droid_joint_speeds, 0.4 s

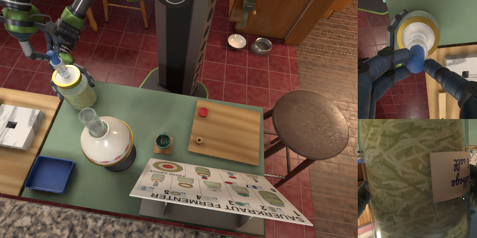R joints 27 -10 60 109 -45 126, 440 -176 841, 49 80 -34, -85 52 1, 100, tips 0 -58 145, 12 59 147, -12 59 147. L joints -53 20 88 -32 -87 -125, 443 -174 1043, -4 0 -100, 99 11 -4, 14, tips 0 15 145, 12 -16 146, -12 -16 146. Torso joints 799. Base. Camera 661 332 1534, -39 -14 -91, -46 89 6

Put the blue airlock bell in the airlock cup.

[0.00, 0.00, 0.00, 0.00, 0.00, 0.00, 0.32, 0.000, 0.000, 0.000, 0.000, 0.000, 0.000, 0.000, 0.000, 0.000, 0.00, -0.02, -0.11, -0.01, 0.11, 0.07, 1.00, 0.000, 0.000, 0.000, 0.000, 0.000, 0.000, 0.000, 0.000, 0.000, 0.000, 0.000, 0.000, 0.000]
